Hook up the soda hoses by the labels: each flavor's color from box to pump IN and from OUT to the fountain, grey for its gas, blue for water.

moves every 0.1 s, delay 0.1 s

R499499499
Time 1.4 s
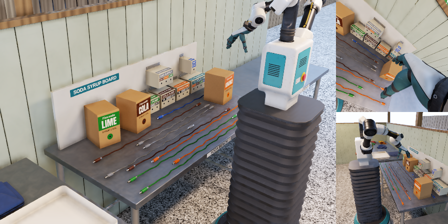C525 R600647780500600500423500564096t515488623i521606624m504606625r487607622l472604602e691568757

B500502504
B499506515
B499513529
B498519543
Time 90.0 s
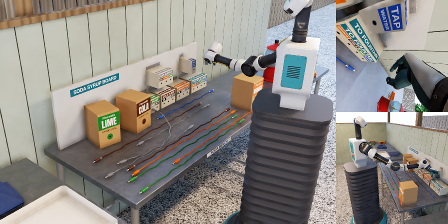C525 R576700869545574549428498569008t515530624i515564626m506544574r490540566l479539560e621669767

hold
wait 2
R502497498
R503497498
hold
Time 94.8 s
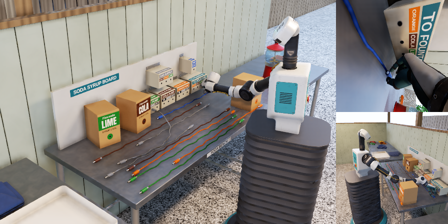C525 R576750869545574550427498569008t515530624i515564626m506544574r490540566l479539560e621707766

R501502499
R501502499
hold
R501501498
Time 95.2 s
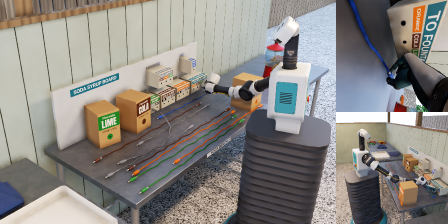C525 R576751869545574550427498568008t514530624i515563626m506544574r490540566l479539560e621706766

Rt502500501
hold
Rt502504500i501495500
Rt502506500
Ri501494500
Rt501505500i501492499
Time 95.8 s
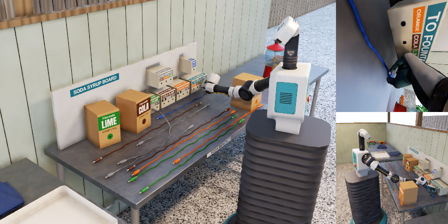C525 R576751869545574550427498568005t514533625i515562626m506543574r490540566l479539560e620706766

Rt501506498i501491497
Rt503517494i504481493m500500498r500500498l500501498
Rt504527488i505472487m500500497r500500497l501500497
Rt505529487i506470486m500500497l501500497
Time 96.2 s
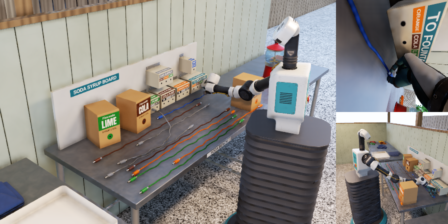C525 R576751869544574550427497568002t514535624i517560626m506544572r490540564l479539558e621706766

Rt504529487i505469485m500500497r500500497l501501497
Rt504528488m500500497r500500497l501500497
Rm500500497l500500498
Rm500500497r500500497l500500498
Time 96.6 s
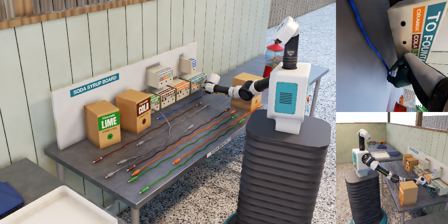C525 R576751869544574550427497568001t514536624i515560626m506544568r490540561l479539555e621706766

hold
Rm500500497r500501497l500501498
R502497498e500495500
R502489498500500500500e499487500
R501479498m500501497r500501499l500501499e499477500
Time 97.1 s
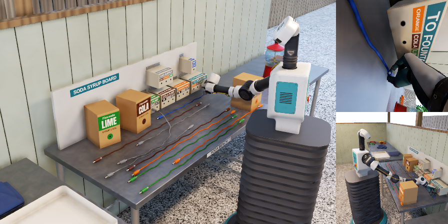C525 R576750869545574550427498568001t514535624i516560626m506544565r490541558l479540552e621705766

R501471498t503521492i504476490r500501499e498471500
R501470497t502513496i503484495r500501498l500501499e498471500
R501474498r499501499l500501499e497471500
R501478498r499501499e496471500
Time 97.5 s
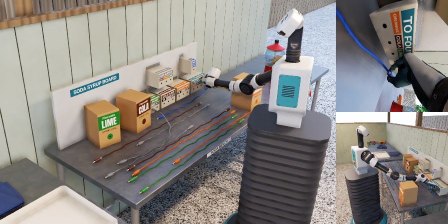C525 R576740869544574550427497568003t514535624i518560626m506545563r490542556l478542551e621696765

R501478498i501485494r499502499e497471500
R501478498e497471500
R501477498e497471501
R501478498e497472501
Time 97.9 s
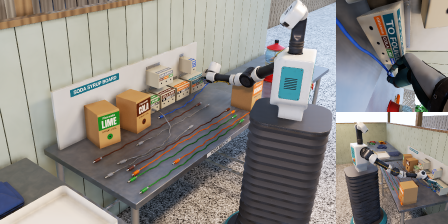C525 R576730869544574550427497568003t514534625i517559626m506545563r489543555l478542551e619682765

R501479498e497473501
R502479498e498474501
R502480498t503515495e497472501
R502486498e495472501
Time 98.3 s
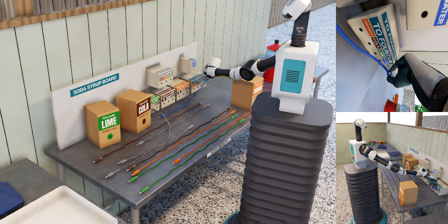C525 R576722869544574550427497568003t514534625i517559626m506545563r489543555l478542551e619671765

hold
hold
hold
hold
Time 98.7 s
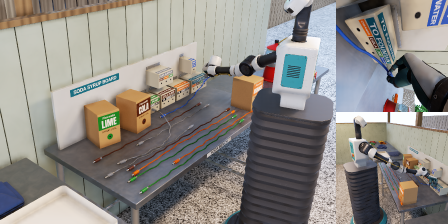C525 R576722869544574550427497568003t515534625i517559626m506545563r489543555l478542551e618667765

hold
hold
R501491492500498500500
R501486485500496500500
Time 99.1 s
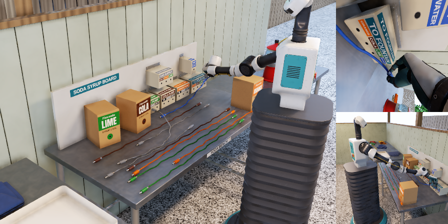C525 R576720868544574551426497568003t515534625i517559626m506545563r489543555l478542551e619670764

R502485482500495500500
R502485482500495500500
R501483480500492500500
R501482476500487500500
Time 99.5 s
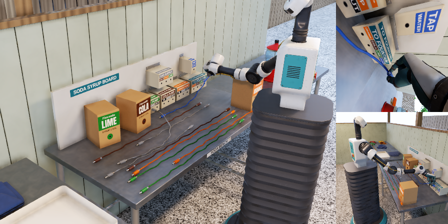C525 R576715861539574555421497561003t515534625i517559626m506545563r489543555l478542551e630680762

R502481473500483499500t503516494i501484494
R504481471499482499500t504519493i502481493
R505483469499481500500t504522491i503479491
R505485469500481500500t503525490i504476490
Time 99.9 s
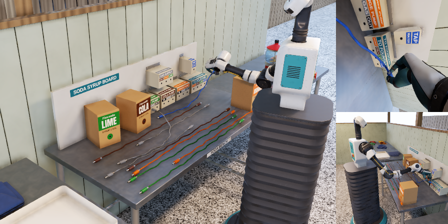C525 R577708849524574563407498538003t517534624i516559626m506545563r489543555l478542551e648686761

R506488468500480499500t502527488i505473488
R507490468499480499500t503529487i506471486
R509492468499481500500i503470485
R510494468500481500500
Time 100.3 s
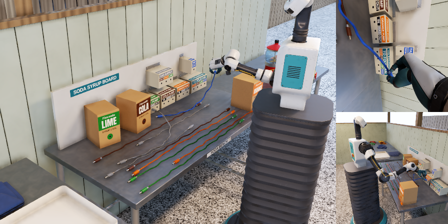C525 R579705838508574567401499513002t516535624i516559626m506545563r489543555l478542551e662686763

R510497465500483500500t503529487i506471486
R510498462499487500500
R508498469499491500500
R504498484
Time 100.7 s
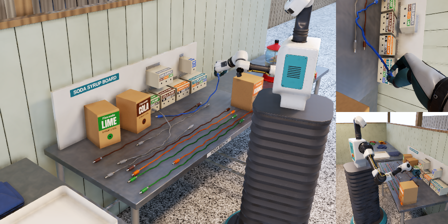C525 R583704823494574567400500491002t516535624i516559626m506545563r489543555l478542551e682678767

Rt502526489i505473488
Rt500518494i503481493
Rt500513496i502485495
hold
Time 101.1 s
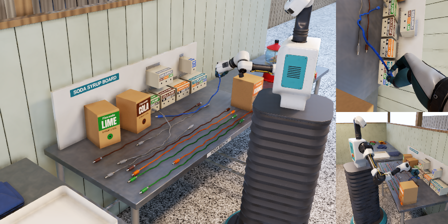C525 R583704821492574567401500489003t516535624i515560626m506545563r489543555l478542551e686674768

hold
R498499500
hold
hold
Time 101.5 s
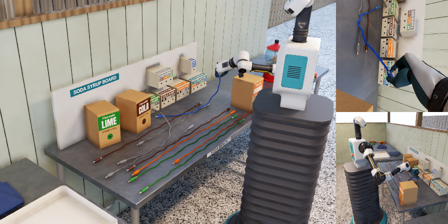C525 R583704821492574567401499489003t516534624i515560626m506545563r489543555l478542551e685675768

hold
hold
B499498501
B497495503
B496492505
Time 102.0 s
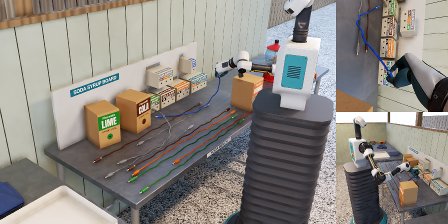C525 R583704821492574567401500489003t516534624i515560626m506545563r489543555l478542551e686675769

Rt500515495 B494488507
B492484510
B490481512
B489479513
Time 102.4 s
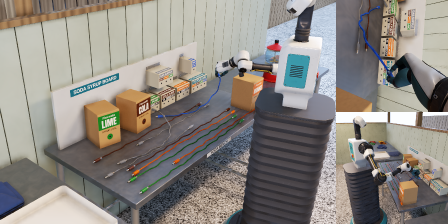C525 R584704824490574566401500486003t515534624i515560626m506545563r489543555l478542551e688675775

B488476515
B486473517
R499498499 B485470518
Rt499514495 B484468519
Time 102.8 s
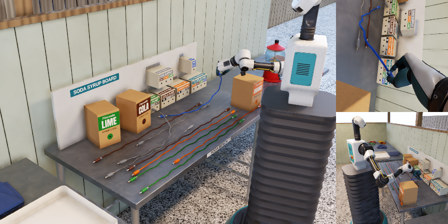C525 R586704829487574566402500481003t515534624i515560626m506545563r489543555l478542551e693675785

B483467520
B482465522
B482463523
B481461524
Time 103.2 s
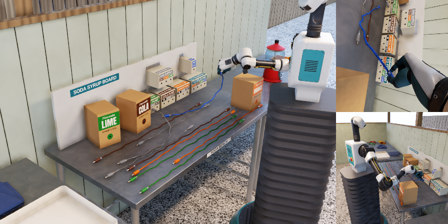C525 R588704836483574565403499475003t514534624i515560626m506545563r489543555l478542551e697675799

B481462523
B481461524
B480460524
B480460524
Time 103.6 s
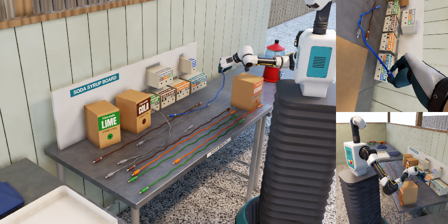C525 R590704844478574564405499468003t514534624i515560626m506545563r489543555l478542551e702675816

B481461524
B482463523
B482463523
B482465522
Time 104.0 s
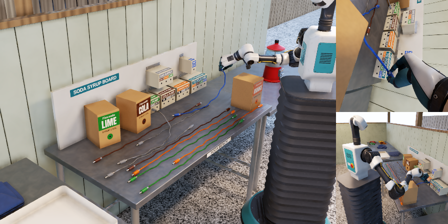C525 R592704852474574562408499462003t514534624i515560626m506545563r489543555l478542551e705675832

B483466521
B484469519
B485471518
B486473516
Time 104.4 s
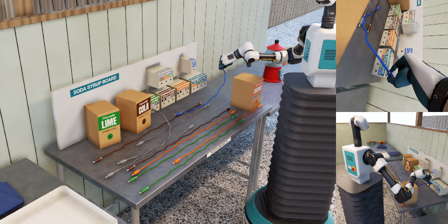C525 R592704859470574560410499457003t514535624i515560626m506545563r489543555l478542551e706675842

B488476515
B490479513
B491482511
B492485509
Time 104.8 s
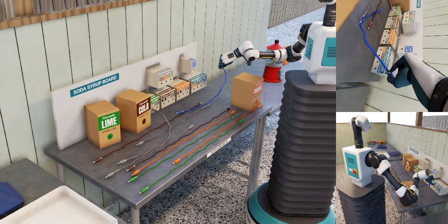C525 R593704864468574559412499452003t514535624i515560626m506545563r489543555l478542551e707675853

B494489507
B496492505
B498496503
hold
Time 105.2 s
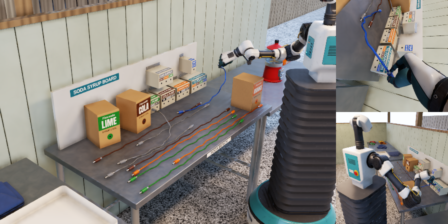C525 R593704867466574558413499450003t514535624i515560626m506545563r489543555l478542551e707675858

hold
hold
hold
hold
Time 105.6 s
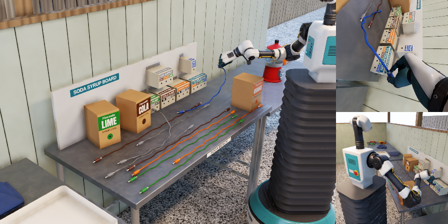C525 R592704866466574558413499450003t514535624i515560626m506545563r489543555l478542551e707675858

hold
R490511501500493500500
R480523503500486500500
R475529504500483500500
